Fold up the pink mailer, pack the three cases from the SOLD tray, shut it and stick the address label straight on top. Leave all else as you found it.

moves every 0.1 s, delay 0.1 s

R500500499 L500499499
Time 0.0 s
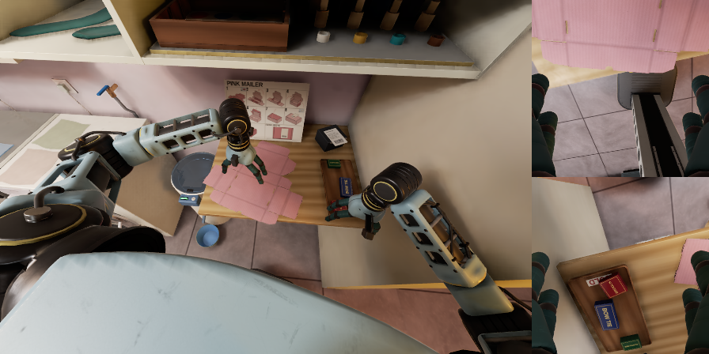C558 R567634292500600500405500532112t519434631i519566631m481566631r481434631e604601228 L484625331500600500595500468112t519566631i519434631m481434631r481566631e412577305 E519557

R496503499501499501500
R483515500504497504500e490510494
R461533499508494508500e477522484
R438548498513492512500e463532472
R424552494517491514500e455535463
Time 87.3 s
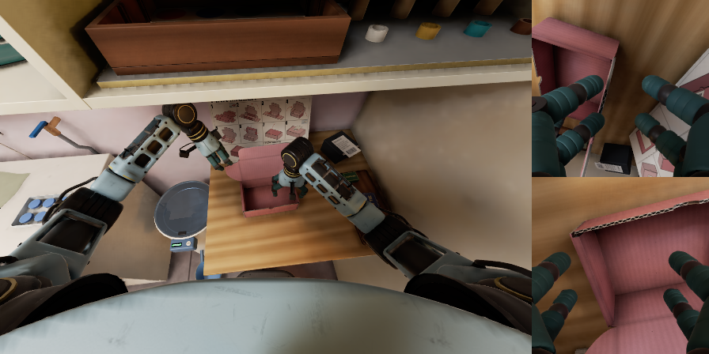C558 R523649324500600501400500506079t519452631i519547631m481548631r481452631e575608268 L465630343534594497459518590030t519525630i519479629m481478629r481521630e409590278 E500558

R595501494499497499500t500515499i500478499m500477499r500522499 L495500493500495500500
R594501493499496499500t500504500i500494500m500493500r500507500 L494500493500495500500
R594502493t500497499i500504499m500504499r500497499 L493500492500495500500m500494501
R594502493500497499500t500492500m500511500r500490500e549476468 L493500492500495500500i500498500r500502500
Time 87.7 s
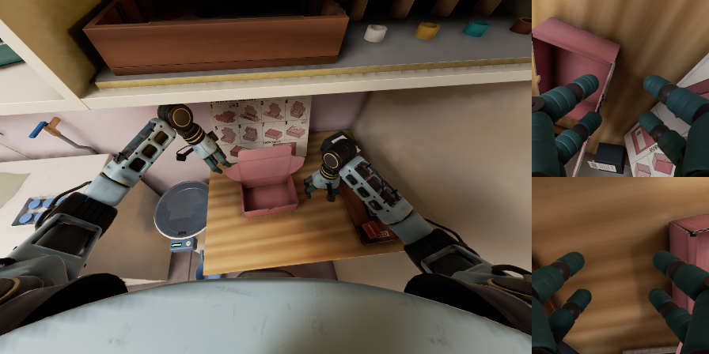C558 R551649322500600500400500503055t519463631i519534631m481534631r481465631e594604259 L462630341534594499455518587035t519526631i519475631m481475631r481525631e406591276 E500558

R593502494500497499500 L493500492500495500500m500499500
R593501494500497499500 L493500493500495500500
R593502494500497499500 L493499493500495500500
R591505493500497499500 L493500493500495500500
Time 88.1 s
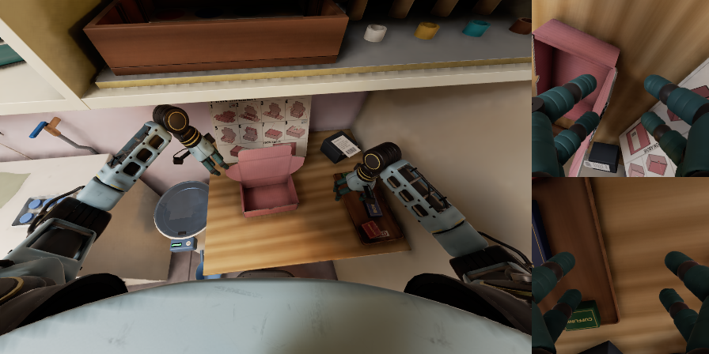C558 R583650320500600500400500499072t519455631i519544631m481544631r481456631e609596249 L460630339535594501450517585038t519527631i519473631m481473631r481527631e404591273 E500558

R578522494 L493500493500495500500
R561537495501498499500 L493500493500495500500
R538536496
R519524497
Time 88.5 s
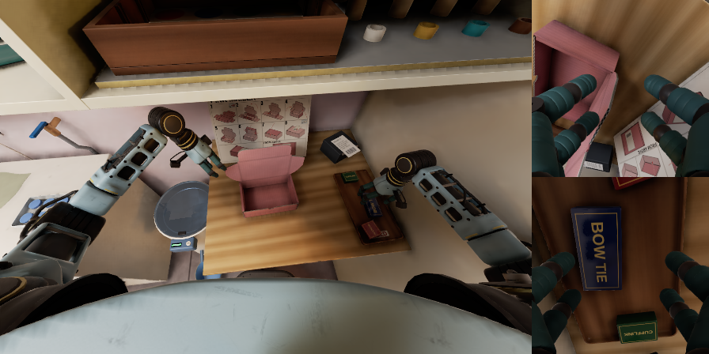C558 R607657319500600500400500497073t519455631i519544631m481544631r481456631e616589244 L458630338534594503445517582038t519527631i519473631m481473631r481527631e401591271 E500558

R506511498 L498500498500499500500
hold
hold
hold
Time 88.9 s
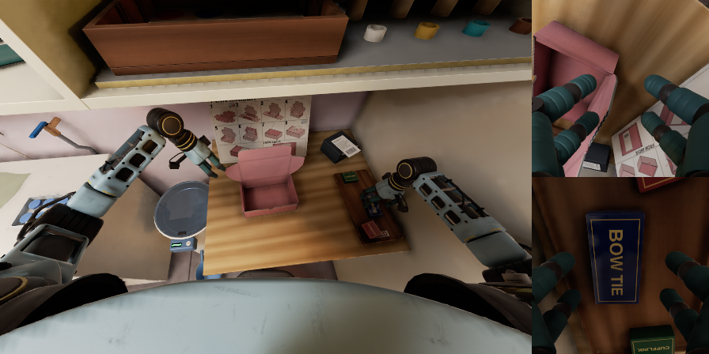C558 R610661318500600500400500496073t519455631i519544631m481544631r481456631e616590243 L458630337534594504444517581038t519527631i519473631m481473631r481527631e401591270 E500558

hold
hold
L499499498
R498499499
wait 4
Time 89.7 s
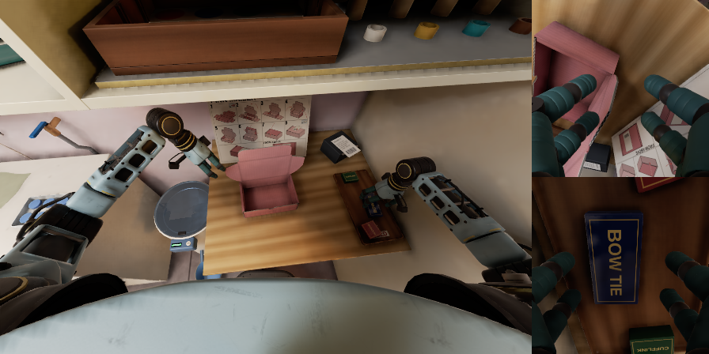C558 R609661318500600500400500496073t519455631i519544631m481544631r481456631e616590243 L457630337534594504444517581038t519527631i519473631m481473631r481527631e400591270 E500558

R502508500
R505516500500500501500
R505522499
R503523499
R501517499500500500500
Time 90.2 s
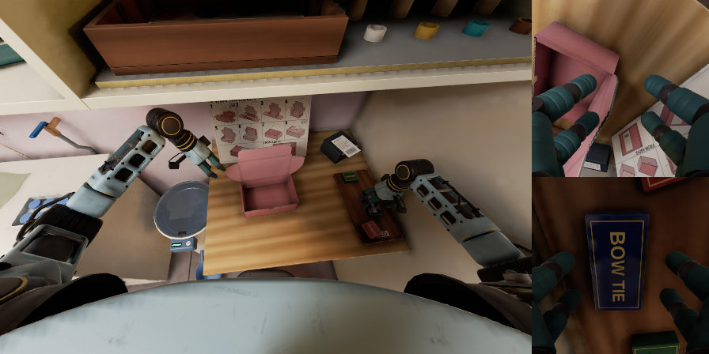C558 R610664318500600500400500496073t519455631i519544631m481544631r481456631e615592244 L457630337534594504444517581038t519527631i519473631m481473631r481527631e400591270 E500558

hold
hold
R499500499
hold
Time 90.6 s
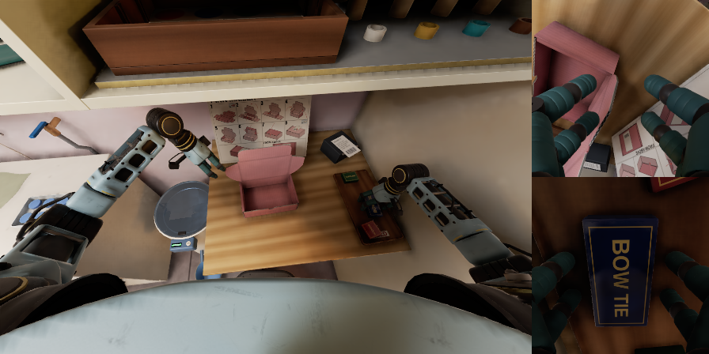C558 R611669318500600500400500496073t519455631i519544631m481544631r481456631e613593245 L457630337534594504444517581038t519527631i519473631m481473631r481527631e400591270 E500558

hold
Rt500512500i500487500m500488500r500511500
hold
Rt500512500i500487500m500488500r500511500
Rt500510500i500489500m500489500r500512500
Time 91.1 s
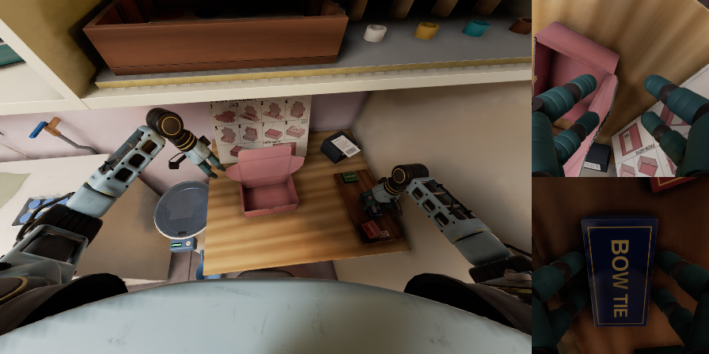C558 R611670318500600500400500496053t519465631i519535631m481535631r481463631e613593245 L457630337534594504444517581038t519527631i519473631m481473631r481527631e400591270 E500558

Rt500503499i500496499m500496499r500504499
Rt500506498i500490498m500491498r500509498
Rt500510497i500484496m500485496r500514496
Rt500511498i500483497m500484497r500515497
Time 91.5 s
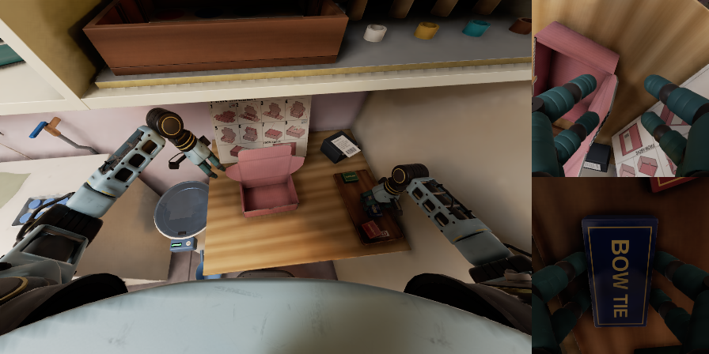C558 R611670318500600500400500496047t519468631i519532631m481532631r481468631e613593244 L457630337534594504444517581038t519527631i519473631m481473631r481527631e400591270 E500558

hold
Ri500484497m500485497
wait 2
R500487499
R499473499500502500500
R494452499500510500500
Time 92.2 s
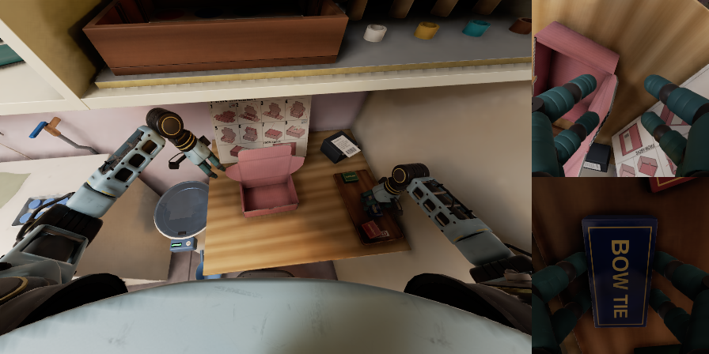C558 R611668318500600500400500496046t519469630i519531631m481531631r481469631e613593244 L457630337534594504444517581038t519527631i519473631m481473631r481527631e400591270 E500558

R485439499500520500500
R463446500500528500500e500500501
R440462502499531500500
R421481503499532500500
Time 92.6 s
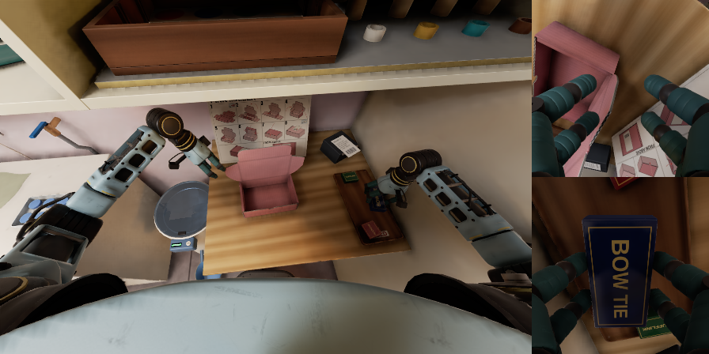C558 R605652319500600500401500516046t519469630i519531631m481531631r481469631e616589243 L457630337534594504444517581038t519527631i519473631m481473631r481527631e400591270 E500558

R412491504500533500500
R408496504500533500500
R408497504500533501500
R408497503500532501500
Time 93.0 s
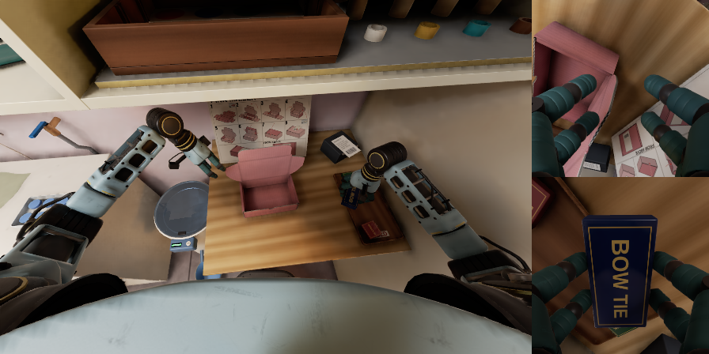C558 R579649320501600500413501548046t519469630i519531631m481531631r481469631e608598248 L457630337534594503444517581038t519527631i519473631m481473631r481527631e401591270 E500558

R408497503500533501500
R408497504501533500500
R408497504501533500500
R408497504501532500500
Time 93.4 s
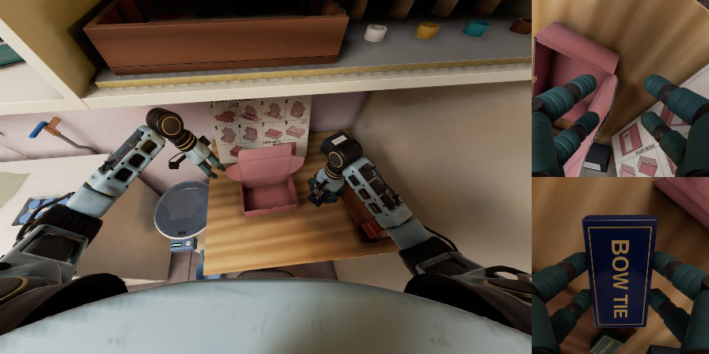C558 R552649322500600500434501575046t519469630i519531631m481531631r481469631e592607256 L457630337534594504444517581038t519527631i519473631m481473631r481527631e401591270 E500558

R408497504501532501500
R408498503500532501500
R411500503501530501500
R425513504501525501500
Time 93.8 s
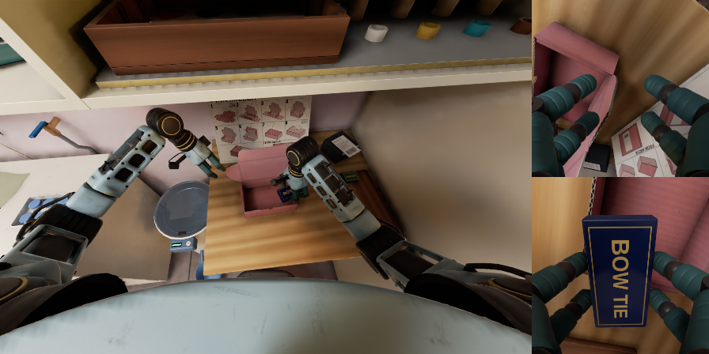C558 R524649324500600499463501593046t519469630i519531631m481531631r481469631e571611263 L458630337534594504444517581038t519527631i519473631m481473631r481527631e401591270 E500558

R443530506501519500500
R465546506
R483553506501506501500
R495548504
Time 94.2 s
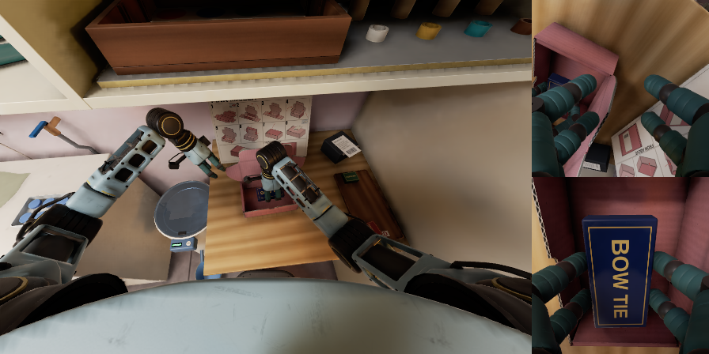C558 R506657326501600499483501598046t519469630i519531631m481531631r481469631e555610266 L458630337534594504444517581038t519527631i519473631m481473631r481527631e401591270 E500558

R501538502
R502524501
hold
R502505499
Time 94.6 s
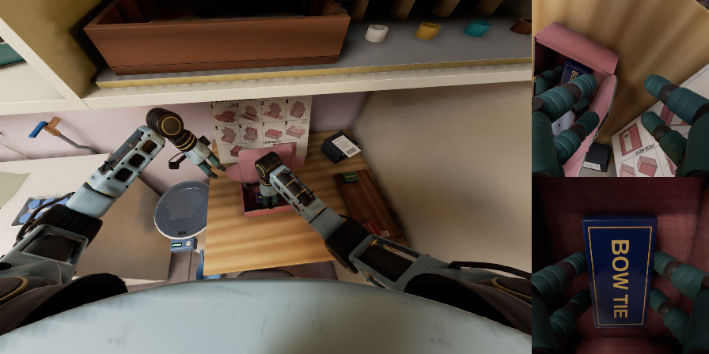C558 R505669327500600500484500599046t519469630i519531631m481531631r481469631e552610266 L458630337534594504444517581038t519527631i519473631m481473631r481527631e401591269 E500558

hold
hold
hold
hold
hold
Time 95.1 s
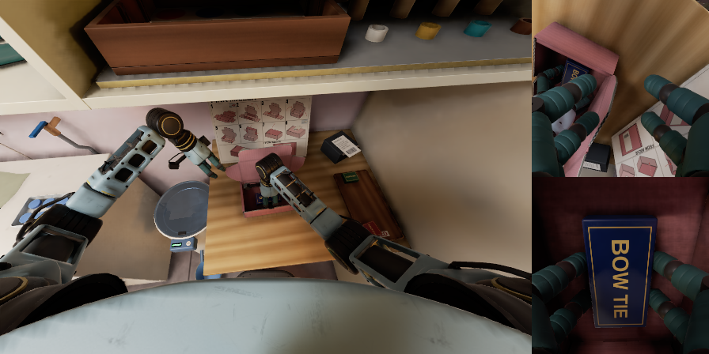C558 R505670327500600500484500599046t519469630i519531631m481531631r481469631e552610266 L458630337534594504444517581038t519527631i519473631m481473631r481527631e401591269 E500558

R502500499
R503500499
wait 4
Rt500505500i500492499m500492499r500507499
Rt500499500i500499500m500499500r500499500
Rt500498500i500502500m500502500r500498500
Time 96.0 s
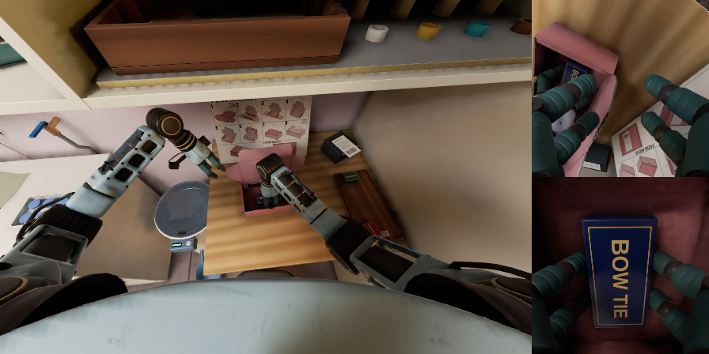C558 R506670327500600500484500599047t519468631i519531631m481531631r481468631e552610266 L458630337534594504444517581038t519527631i519473631m481473631r481527631e401591269 E500558

Rt500496500i500504500m500504500r500496500
Rt500490500i500511500m500511500r500490500
Rt500477500i500523500m500523500r500477500
Rt500478500i500524500m500524500r500477500
Ri500517500
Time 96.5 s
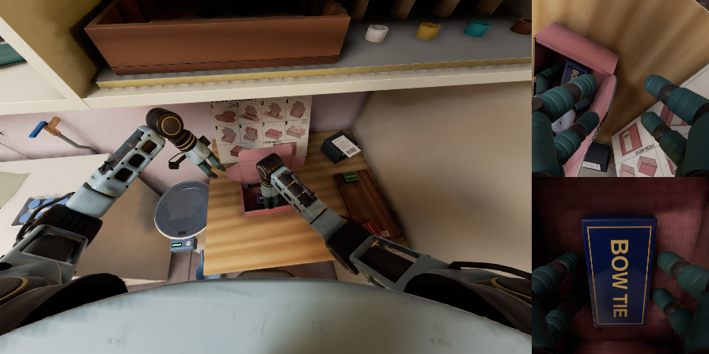C558 R506670327500600500484500599068t519457631i519541631m481541631r481458631e552610266 L458630337534594504444517581038t519527631i519473631m481473631r481527631e401591270 E500558

hold
Rm500503500r500497500
R501499499t500499500
Ri500502499
R501498499m500502499
Rt500498500
R501497499i500503499m500503499r500498499
hold
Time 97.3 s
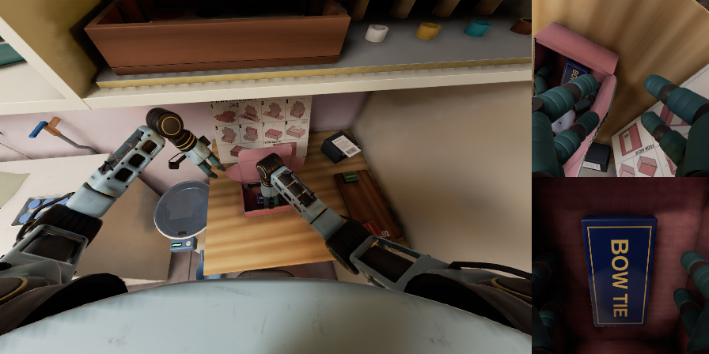C558 R506670327500600500484500599098t519442631i519557631m481557632r481442632e552610266 L458630337534594504444517581038t519527631i519473631m481473631r481527631e401591269 E500558

R504497497500503500500 L505499502500503500500
R508498495500508500500 L513499508501509500500
R513499493500513500500i500504500m500504499 L520499514502514501500
R517499491500517500500t500497499r500497499 L525499518503518501500
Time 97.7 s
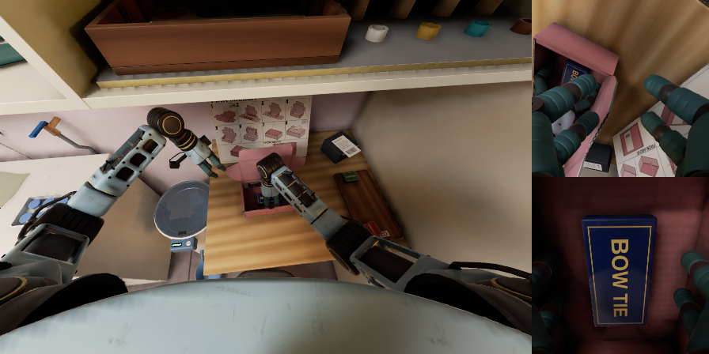C558 R506669327500600500485500599099t519442632i519557631m481557631r481443631e553610265 L458630337534594503445518582038t519527631i519473631m481473631r481527631e402591271 E500558

R516499492500515500500 L523499516503516501500
R511499494500511500500i500504499 L516498510503511500500
hold
R502499498i500505498m500505498r500496499 L503499500
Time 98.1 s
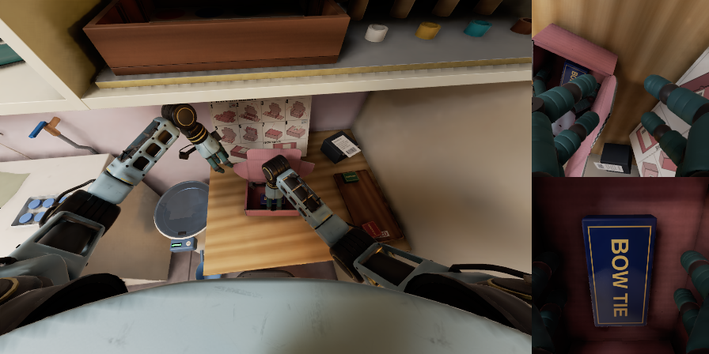C558 R510669324500600500502500600099t519442631i519557632m481557631r481443631e555612261 L465630343534594499461515591038t519527631i519473631m481473631r481527631e408590277 E500558

Rt500496499
hold
hold
Ri500506498m500506499r500495500
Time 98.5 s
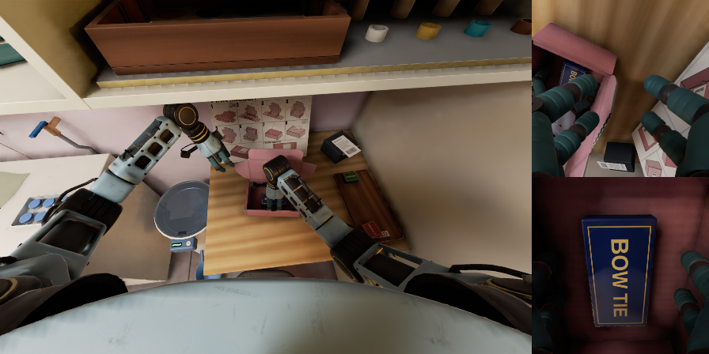C558 R511669324500600500504500600099t519442631i519557632m481557631r481442631e555613261 L466630343534594500462514591038t519527631i519473631m481473631r481527631e409590278 E500558

hold
Rr500495499 L502499499
Rm500507498
Rt500496498i500507498
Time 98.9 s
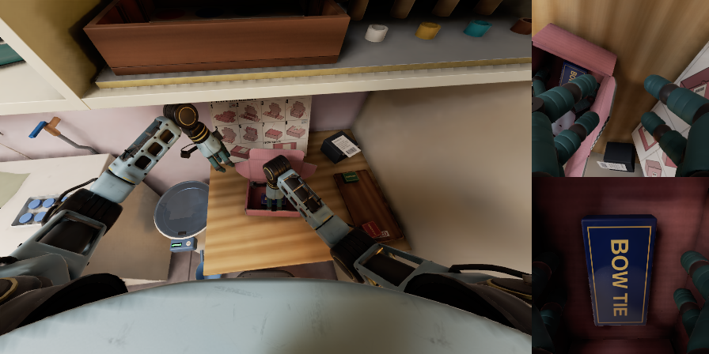C558 R511669324500600500504500600099t519442631i519557631m481557632r481442632e555613261 L466630343534594500462514591038t519527631i519473631m481473631r481527631e409590278 E500558

hold
Rt499495498
Ri500507498r500494498
Rm500508498
R501495499t500504500i500498499m500499499r500501499
R500472498t500512500i500490499m500490499r500509499
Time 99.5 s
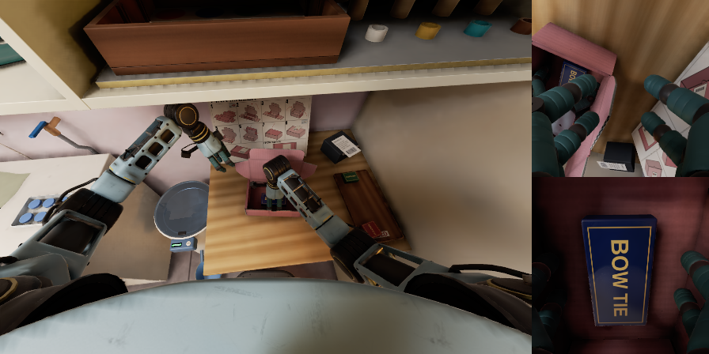C558 R511669324500600500504500600099t518442631i519557631m481558632r481442632e555613261 L466630343534594500462514591038t519527631i519473631m481473631r481527631e409590278 E500558

R504448496500501500500i500489499r500510499
R519438494500507500500t500505500i500494500m500490500r500510500
R540444491500514500500t500503500i500495500r500505500
R563463489499523500500t500506500i500491501m500492501r500507501
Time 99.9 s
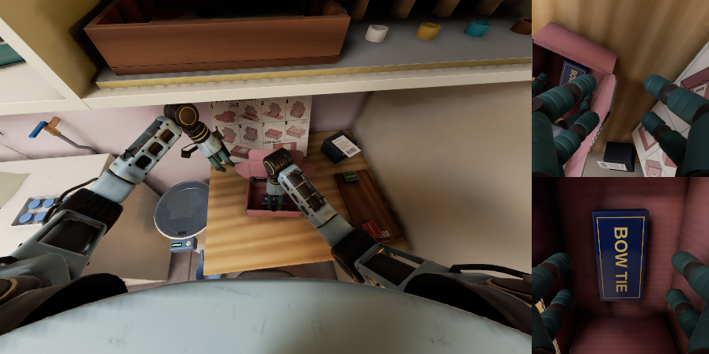C558 R511660324500600501504500600080t518453631i519549631m481550631r481450631e556613261 L466630343534594500462514591038t519527631i519473631m481473631r481527631e409590278 E500558

R579479489499529499500t500515500i500478500m500480500r500519500
R588491488499533499500t500505500i500492500m500493500r500507500
R592496489499535499500t500496500i500504500m500504500r500497500
R592498495500537499500
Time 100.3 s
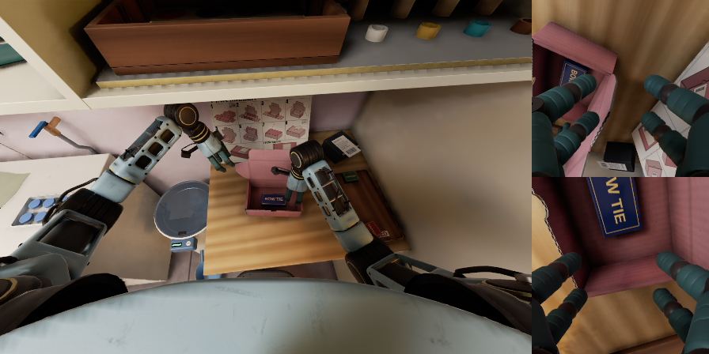C558 R528648321499600500527500596059t518462631i519537631m481538632r481461632e565615255 L466630343534594500462514591038t519527631i519473631m481473631r481527631e409590278 E500558

R589498505500538499500
R578499527500539498500
R566500548499539498500
R561503560499539499500
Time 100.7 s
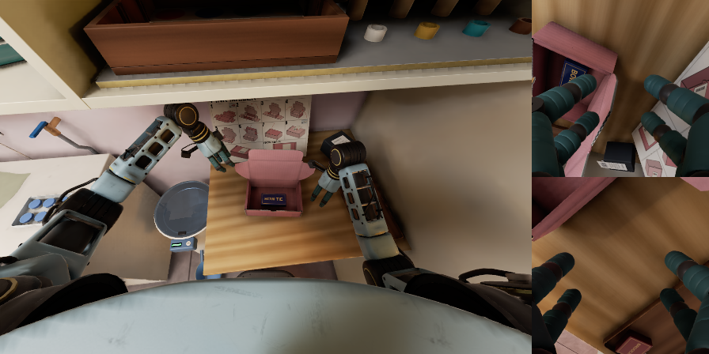C558 R558648322499600500565500576073t518455631i519544631m481545632r481455632e573616250 L466630343534594500462514591038t519527631i519473631m481473631r481527631e409591278 E500558

R562505562500538499500
R569507555501537499500
R574511547501535499500
R566527535501530499500
